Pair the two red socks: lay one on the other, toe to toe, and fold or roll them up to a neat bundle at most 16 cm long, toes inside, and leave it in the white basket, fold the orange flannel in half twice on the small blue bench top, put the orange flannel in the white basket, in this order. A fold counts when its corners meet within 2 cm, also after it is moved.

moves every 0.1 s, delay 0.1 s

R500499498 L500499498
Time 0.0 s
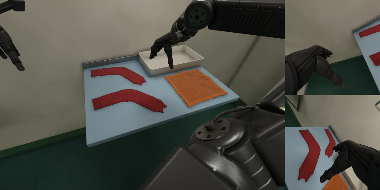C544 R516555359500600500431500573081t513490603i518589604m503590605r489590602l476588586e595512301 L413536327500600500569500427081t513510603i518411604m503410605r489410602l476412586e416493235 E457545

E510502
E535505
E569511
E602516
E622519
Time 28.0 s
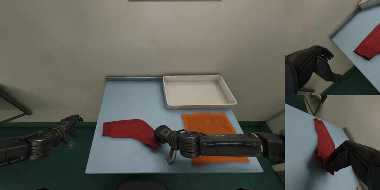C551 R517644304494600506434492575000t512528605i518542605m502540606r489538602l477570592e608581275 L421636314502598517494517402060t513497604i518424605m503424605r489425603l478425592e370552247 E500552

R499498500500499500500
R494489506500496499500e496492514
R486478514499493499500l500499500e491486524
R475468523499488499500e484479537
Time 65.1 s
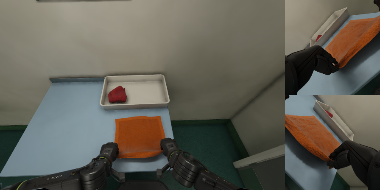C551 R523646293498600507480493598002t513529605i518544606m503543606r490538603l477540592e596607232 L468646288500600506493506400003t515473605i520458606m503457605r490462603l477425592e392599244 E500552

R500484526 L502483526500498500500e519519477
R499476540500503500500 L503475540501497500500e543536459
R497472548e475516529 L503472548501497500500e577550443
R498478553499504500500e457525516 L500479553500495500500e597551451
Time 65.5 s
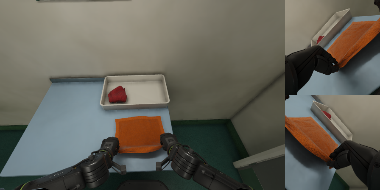C551 R523642299498600506481493598002t513529605i518544606m503543606r490538602l477540592e595608237 L469642294501600506495506400003t515473605i520458605m503457605r490462603l477425592e397604239 E500552

R500491558499505500500e454523517 L497493558500492501500e591541481
R502510558499507500500 L497512557500491501500t500483494e566525509
R503529553500507499500 L500530553500491501500e541514523
R502540545500506499500 L501540545500493500500
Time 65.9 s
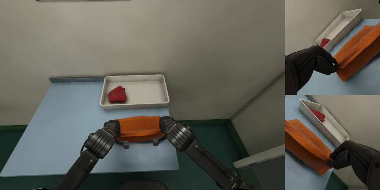C551 R522638317499600505486495599002t513529605i518544606m503543606r490538602l477540592e582615244 L469638312500600505501505400002t514473605i520459605m503457605r490462603l477425592e424618230 E500552

R502543535 L501542536500495500500
R501538526501502500500 L500537527501497500500
R500531519 L499531520
R500522512 L499522514
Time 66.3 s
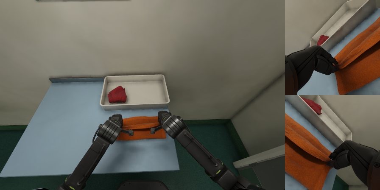C551 R523651329500600504491496600002t512529605i518544606m503543606r490538602l477540592e576616249 L469651324500600504508504400002t514472605i520459605m503457605r490462603l477425592e430620236 E500552

R500513507
hold
hold
hold
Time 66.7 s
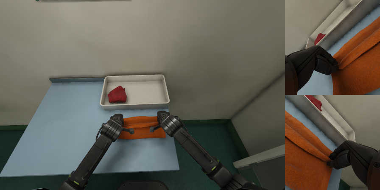C551 R523656333499600505491495599002t512529605i518544606m503543606r490538602l477540592e575617250 L469657328500600505508505400002t514473605i520459605m503457605r490462603l477425592e431620238 E500552

R501494493 L500494494
R501486487 L501487487
R502478478 L501478476
R503474473 L502473468
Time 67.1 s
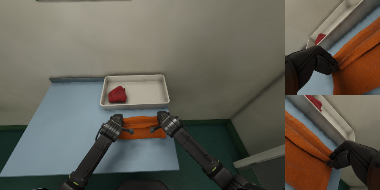C551 R523655331500600505491495599002t512529605i518544606m503543606r490538602l477540592e575617249 L469655327500600505508505400002t514472605i520459605m503457605r490462603l477425592e431620237 E500552

R503475471 L502473464
R503479472 L501476463e506498468
R503484476 L501481467e509498468
R503488482 L500486473
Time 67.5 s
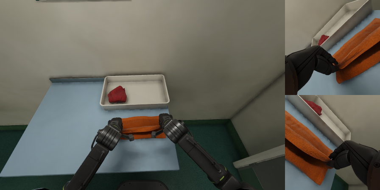C551 R524647323499600506491494599002t512529605i518544606m503543606r490538602l477540592e579616244 L469647317500600506508506401002t514472605i520459605m503457605r490462603l477425592e430620229 E500552

R501496496 L499495489
R500504511 L498505506
R498513525 L497516520
R498519532 L497523528
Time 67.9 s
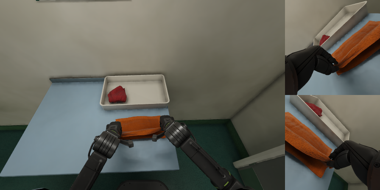C551 R524645321499600505491495599002t513529605i518544606m503543606r490538602l477540592e579616243 L469644312500600505508505401002t514472605i520458605m503457605r490462603l477425592e432619224 E500552

R498523530 L497526527
R499523525 L497526523e495501520
R500522518 L497523517e493500517
R500518513 L497518512
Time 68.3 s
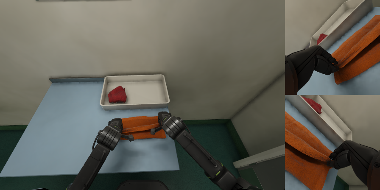C551 R523652329499600505491495600002t512529605i518544606m503543606r490538602l477540592e576617248 L469652319500600505508505400002t514472605i520458605m503457605r490462603l477425592e433620229 E500552

R500512508 L498512507
L499507504
hold
hold
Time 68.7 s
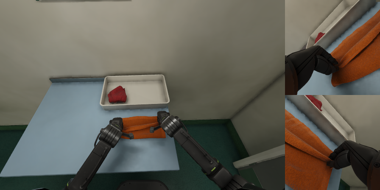C551 R523656333499600505491495599002t513529605i518543606m503543606r490538602l477540592e574617250 L469656323500600505508505400002t514472605i520459605m503457605r490462603l477425592e432620232 E500552

hold
R501493494 L499493494
R502483485e509499493 L498482488
R502471473e512498487 L498469479
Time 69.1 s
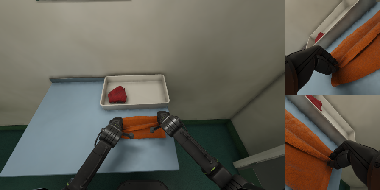C551 R523656333499600505491495599002t513529605i518543606m503543606r490538602l477540592e574617250 L469656323500600505508505400002t514472605i520458605m503457605r490462603l477425592e432620233 E500552

R501461464e514498483 L499459472e501498480
R500457456e512497479 L498456466e508498473
R499459452e493504462 L498459463e509497471
R499469451e482507450 L497470461
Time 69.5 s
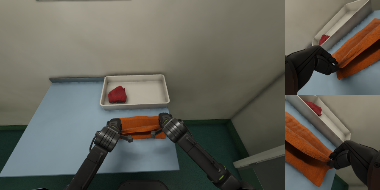C551 R523646323499600506491494599002t512529605i518544606m503543606r490538602l477540592e578616244 L468645315500600505508505401002t514472605i520458605m503457605r490462603l477425592e432620226 E500552

R500481452e479505445 L498483460
R500493458e484500448 L498495461e500488460
R500500465e487497454 L498502466e506487458
R501503477e490497468 L499504477e508490468
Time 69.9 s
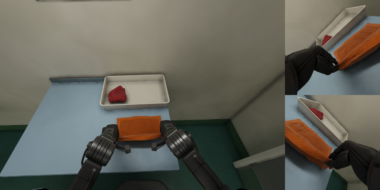C551 R523638308499600505491494599002t513529605i518544606m503543606r490538602l477540592e574618229 L468638303500600505508505401002t514472605i520458605m503457605r490462603l477425592e432617216 E500552

hold
hold
hold
L499501500
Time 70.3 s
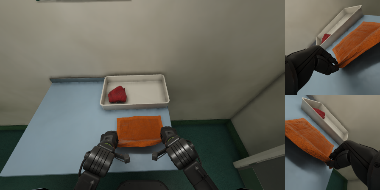C551 R523638302499600505491495599002t513529605i518544606m503543606r490538602l477540592e571617221 L468639298500600505508505401002t514472605i520458605m503457605r490462603l477425592e434615208 E500552

R500500500
hold
hold
hold
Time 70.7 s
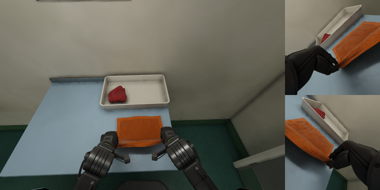C551 R523639302500600505491495599002t513529605i518544606m503543606r490538602l477540592e571617221 L468639297500600505508505400002t514472605i520458605m503457605r490462603l477425592e434615207 E500552

R500501514e487504505 L500502512
R500503528e480508516 L500505524
R501511543 L500513537
R501520552 L501522544
